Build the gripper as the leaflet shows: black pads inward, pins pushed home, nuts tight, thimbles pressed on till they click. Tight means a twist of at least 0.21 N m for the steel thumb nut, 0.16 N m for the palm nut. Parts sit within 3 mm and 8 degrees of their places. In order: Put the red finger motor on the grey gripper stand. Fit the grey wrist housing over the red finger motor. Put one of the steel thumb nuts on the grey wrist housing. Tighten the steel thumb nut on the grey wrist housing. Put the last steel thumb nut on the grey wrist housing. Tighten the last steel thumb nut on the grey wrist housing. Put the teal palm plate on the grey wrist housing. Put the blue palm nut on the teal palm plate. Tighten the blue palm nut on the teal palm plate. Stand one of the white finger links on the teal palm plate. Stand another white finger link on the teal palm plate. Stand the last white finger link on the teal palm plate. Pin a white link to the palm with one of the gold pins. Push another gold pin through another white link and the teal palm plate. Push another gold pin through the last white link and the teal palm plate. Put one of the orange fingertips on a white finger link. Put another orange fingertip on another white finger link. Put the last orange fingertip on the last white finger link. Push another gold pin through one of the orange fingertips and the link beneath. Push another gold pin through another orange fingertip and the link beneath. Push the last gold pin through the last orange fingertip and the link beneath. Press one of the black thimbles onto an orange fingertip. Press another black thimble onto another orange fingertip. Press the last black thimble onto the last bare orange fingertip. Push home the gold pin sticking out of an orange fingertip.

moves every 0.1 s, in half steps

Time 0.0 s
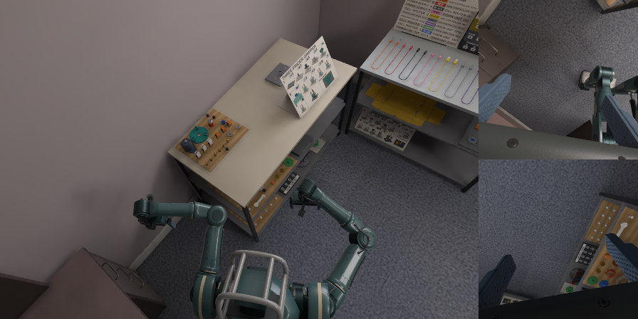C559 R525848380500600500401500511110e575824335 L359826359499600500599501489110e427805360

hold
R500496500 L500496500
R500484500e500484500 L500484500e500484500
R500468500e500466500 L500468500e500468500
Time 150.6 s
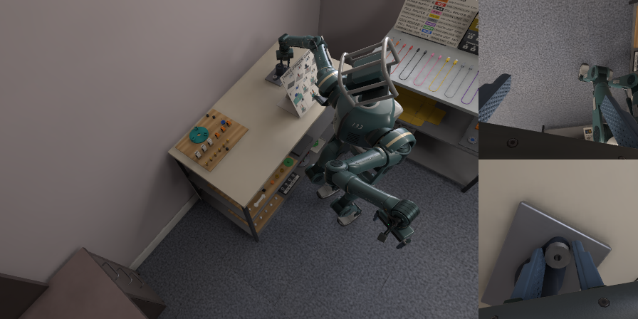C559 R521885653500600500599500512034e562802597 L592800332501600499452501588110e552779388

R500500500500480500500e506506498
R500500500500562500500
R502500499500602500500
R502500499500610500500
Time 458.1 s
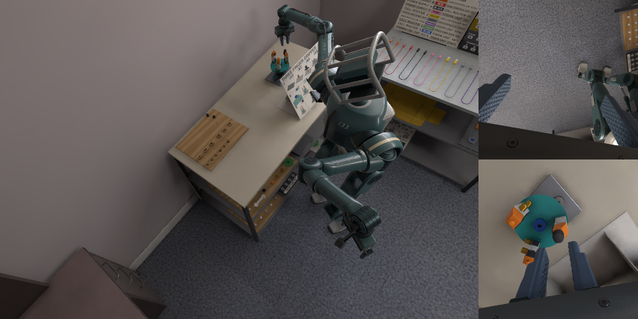C559 R522831645501600500594499534026e568772587 L557780321500600499465501594110e525759382

R500500500
hold
B500501501
B504505511
B511511528
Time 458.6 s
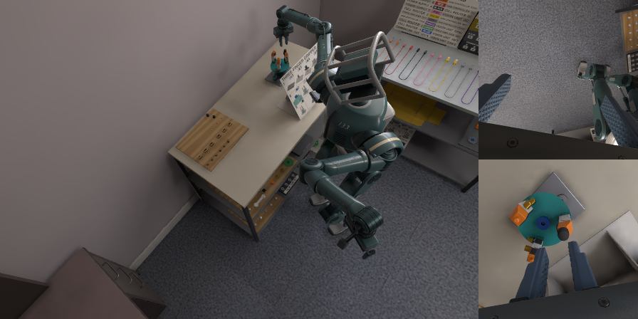C559 R518832643501600499593499536026e566772586 L560780320500600499463501593110e526759380

B517518544
B519521549
B517519543
R503500501 B511511528
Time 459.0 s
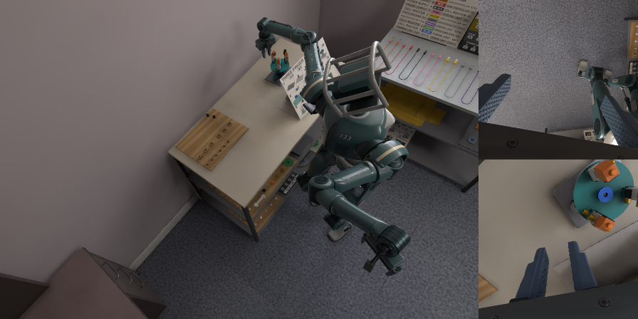C559 R491831620501600500588499548026e546772572 L574781306501600500451501587110e533759363

B506504514
B509500517
B518500533
B526501548
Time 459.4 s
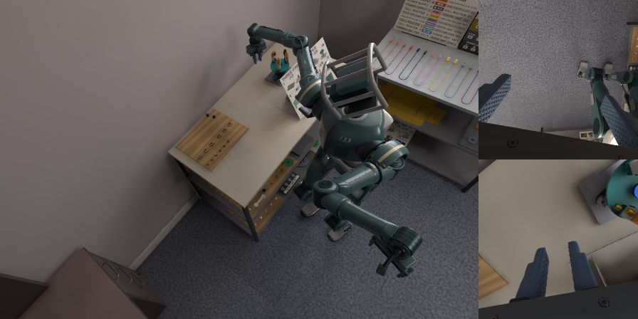C559 R474831611501600500584500555026e535772565 L581780304500600499445501583110e535759356

B528501549
B522501539
B511500520
hold
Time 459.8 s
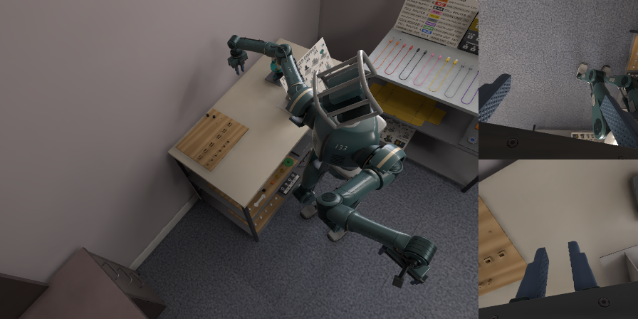C559 R452831595501600500578499562026e514772554 L587780299501600500437501578110e538759346

hold
hold
hold
hold
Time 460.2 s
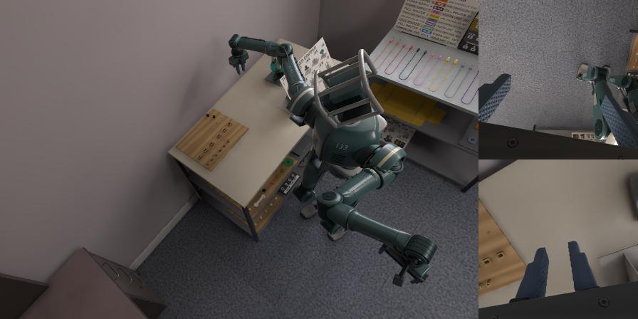C559 R453831596501600500578499562026e515772555 L588780299501600499437501578110e538759347

hold
hold
R500508500e500508500 L500508500e500508500
R500522500e500522500 L500522500e500522500
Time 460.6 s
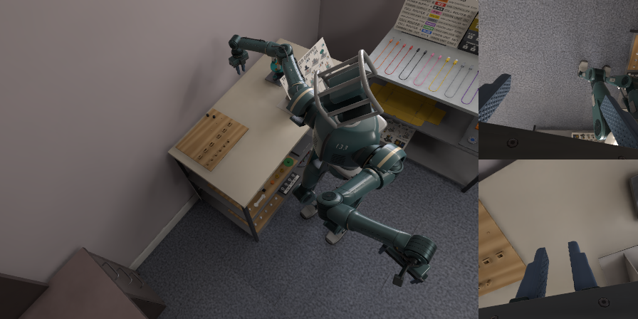C559 R453832596501600500578499562026e515773555 L588782299501600499437501578110e538760347

R500538500e500536500 L500538500e500538500
R500548500e500546500 L500548500e498546500
R500552500e500546500 L500552500e498548500
R500546500e500544500 L500546500e498544500
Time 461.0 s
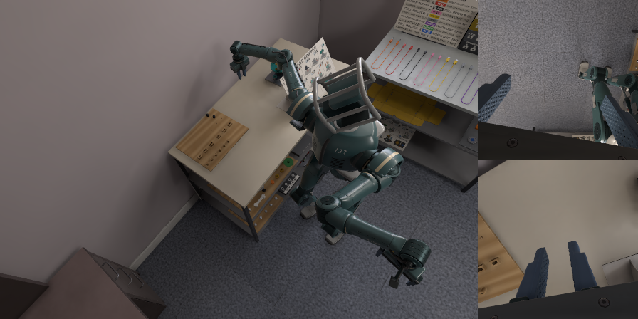C559 R453843596501600500578499562026e515782555 L588792299501600499437501578110e538769347

R500536500e500538500 L500538500e500538500
R500522500e500530500 L500522500e504528500
hold
hold
